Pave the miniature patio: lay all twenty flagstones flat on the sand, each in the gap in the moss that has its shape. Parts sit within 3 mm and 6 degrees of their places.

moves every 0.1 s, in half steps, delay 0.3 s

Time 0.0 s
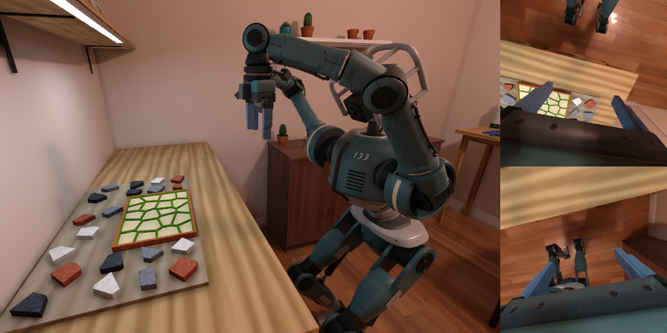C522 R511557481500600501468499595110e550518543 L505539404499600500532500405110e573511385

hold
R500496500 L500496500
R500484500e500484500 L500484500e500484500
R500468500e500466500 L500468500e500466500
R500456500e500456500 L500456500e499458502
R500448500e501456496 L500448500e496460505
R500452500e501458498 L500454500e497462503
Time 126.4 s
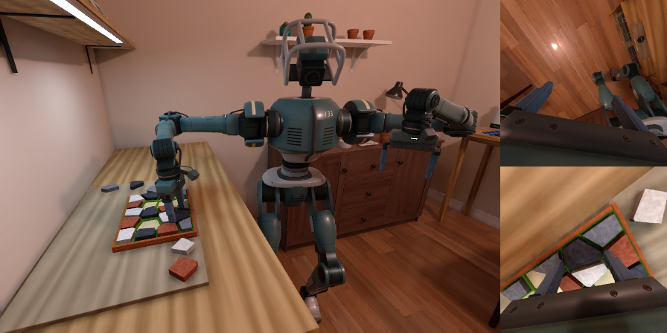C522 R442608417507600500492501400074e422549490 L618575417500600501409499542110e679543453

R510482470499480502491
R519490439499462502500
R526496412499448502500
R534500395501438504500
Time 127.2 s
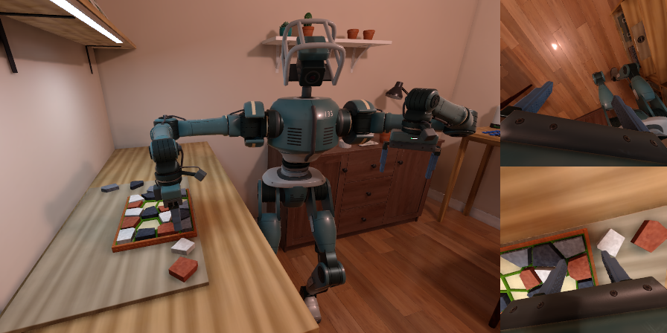C522 R449604396504600502537501407065e424550469 L618575417500600501409499542110e679543453

R529518402497442503500e554504415
R520522429497456503500
R513522456495474502500
R505516480497488501500
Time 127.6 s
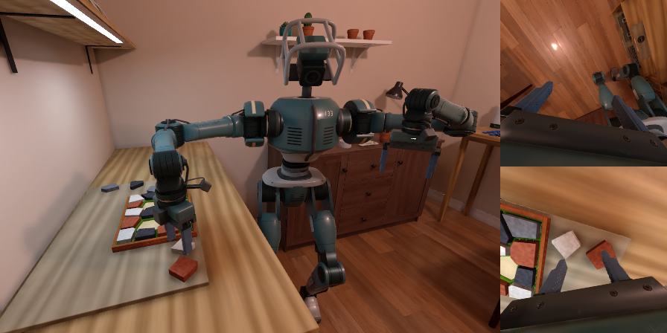C522 R455605374501600502573501432065e434549445 L618575417500600501409499542110e679543453

R500508494
R498504499
hold
hold
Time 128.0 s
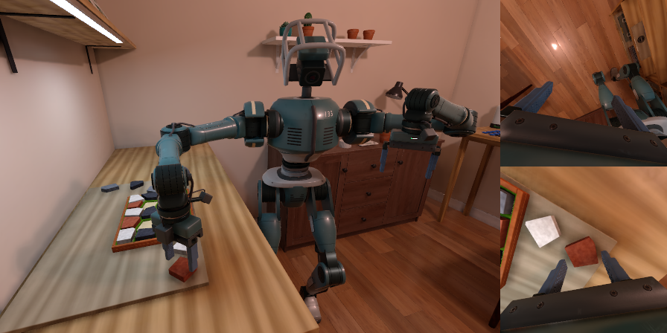C522 R458609363499600501587501451065e441551436 L618575417500600501409499542110e679543453

hold
hold
R497508501498498499500
R497516501
R497518501
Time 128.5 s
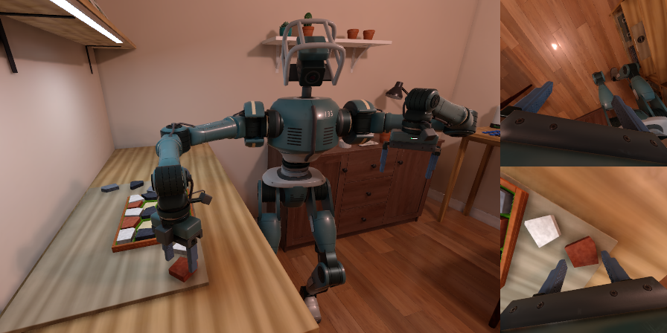C522 R458609363499600501587501450065e441551436 L618575417500600501409499542110e679543453

R500516500498500499492
R500510500
R500504500
R500500500499500502492
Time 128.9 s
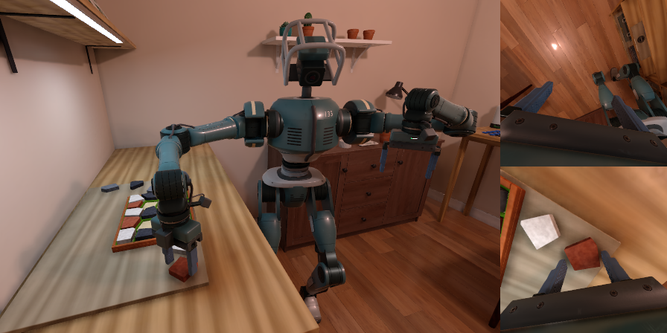C522 R458613364500600500587500451065e441552436 L618575417500600501409499542110e679543453

R500500500
hold
R500498500
R500484500500500500492
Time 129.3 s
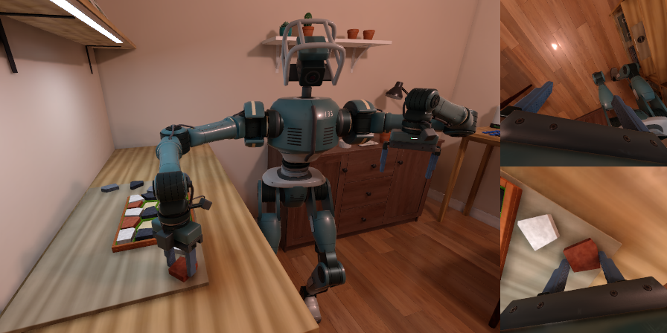C522 R458613364499600499587500451055e441552437 L618575417500600501409499542110e679543453

R499468502
R495458515500504500500
R487454532501508498500
R475464561501516498500
R464476587500526500500
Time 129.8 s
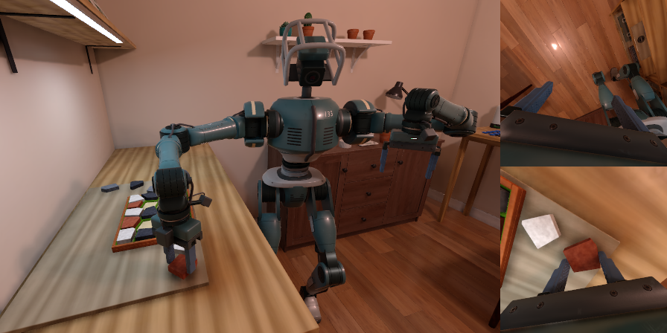C522 R458610364499600499587500451054e440551437 L618575417500600501409499542110e679543453

R455488605502530501500
R453496613503532499500
R452500615503532499500
R452502617500532500500
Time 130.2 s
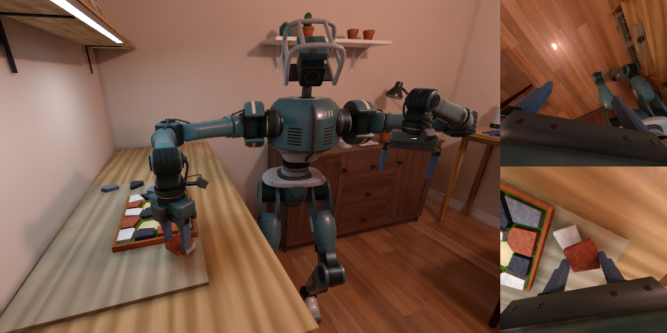C522 R453603376499600499581500441054e432549449 L618575417500600501409499542110e679543453

R453500613500532500500
R452500615503532499500
R452502615503532499500e501504621 Le502500501
R452502615503532499500e511508622
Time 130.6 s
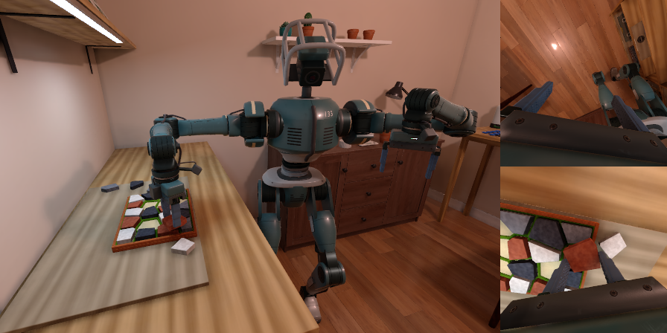C522 R444602398499600499567500425054e423549474 L618575417500600501409499542110e679543453

R454500615501532498500e522506620
R454500615502532501500e532502617
R455500607502530501500e538500606
R458500598500526500500e542504588
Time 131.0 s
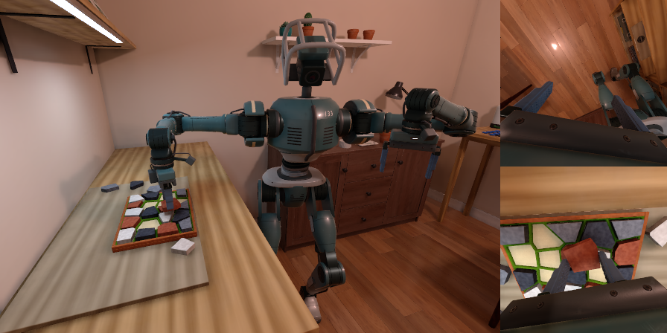C522 R432602426500600500544500410054e423550500 L618575417500600501409499542110e679543453

R471506572500520500500
R483512543502512501500
R492512518
R496508505500502500500
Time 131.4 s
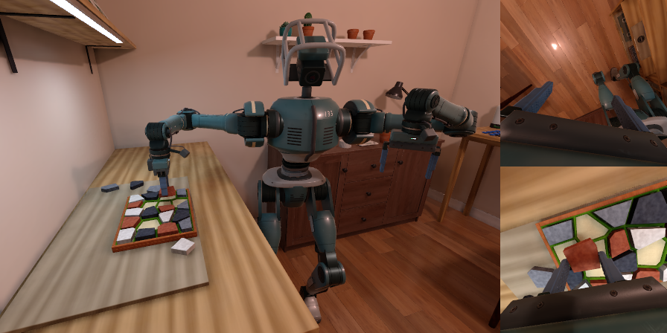C522 R424602447499600500525500403054e431551524 L618575417500600501409499542110e679543453

hold
R501500498500500500500
hold
hold
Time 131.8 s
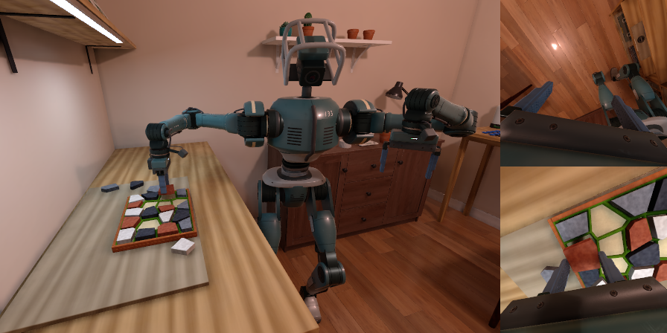C522 R420604455499600500517500401054e434550529 L618575417500600501409499542110e679543453

hold
R500508500
R501518498500498500500
R501522498
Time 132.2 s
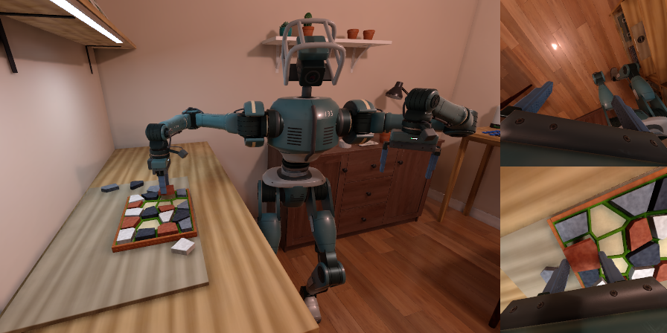C522 R420605455499600500517500401054e434550529 L618575417500600501409499542110e679543453

R501520498
R500514500
R500510500500500500510
R500506500500500500506
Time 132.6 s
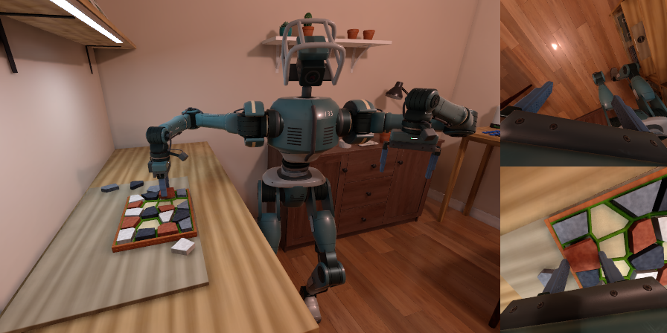C522 R420608455499600500518500402054e434550529 L618575417500600501409499542110e679543453

hold
hold
hold
hold
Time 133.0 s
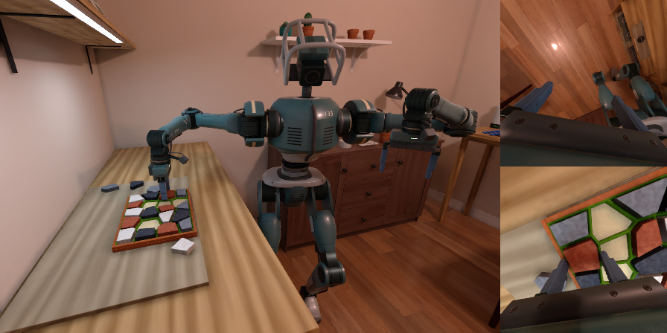C522 R420610455499600500518500402060e434550528 L618575417500600501409499542110e679543453

R500486500e501506503
R497470501e501506503
R487466506500498500500
R470472513500494500492
R440482522500486500500
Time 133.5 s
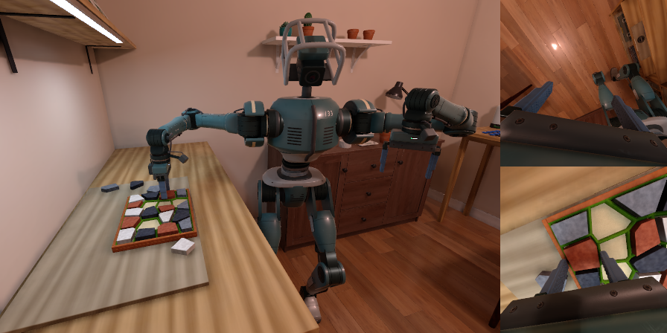C522 R420608455499600500518500402060e434551528 L618575417500600501409499542110e679543453

R412494533500480500494e502500501
R398500539500478500500e499506497
R393502541500478500500
R390502543500476500500
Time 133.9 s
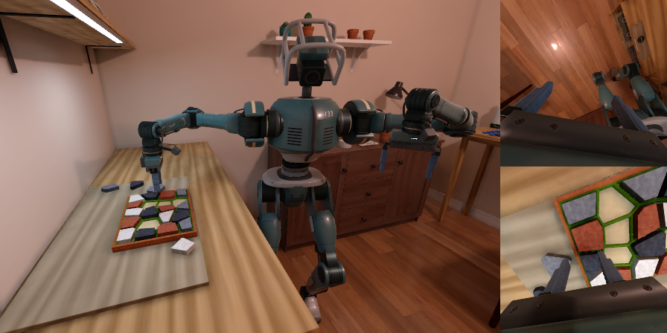C522 R413603458499600500523500403052e435550529 L618575417500600501409499542110e679543453

R388500542499474502500e485498476
R388500542499476502500e479502463
R389502540501476503500e473498450
R394510538501476503500e473500442
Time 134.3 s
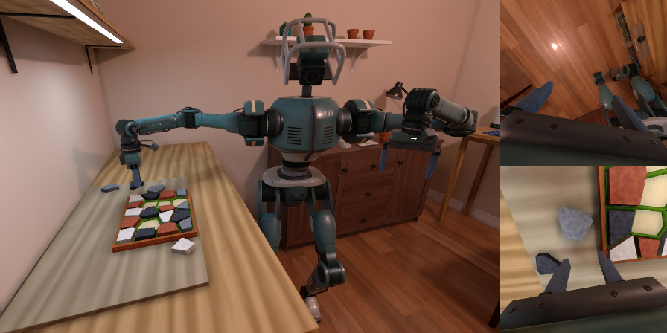C522 R387603468500600500542500409051e433550527 L618575417500600501409499542110e679543453

R405520535501478503500
R430524527499484502500
R454522516501492503500
R478514507501496503500
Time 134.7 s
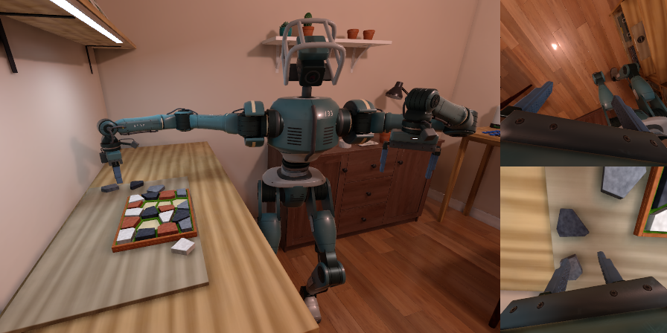C522 R364604477500600500557500418051e428550517 L618575417500600500409499542110e679543453

R494508500
R498504499
hold
hold
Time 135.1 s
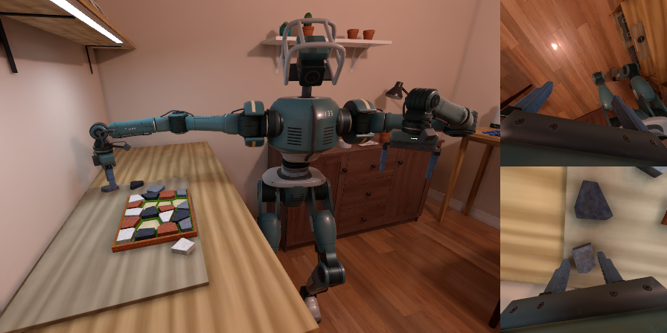C522 R355608480500600500562500422051e425551508 L618575417500600501409499542110e679543453

hold
hold
R501510498500502500500
R503518499
R501518498499502497500
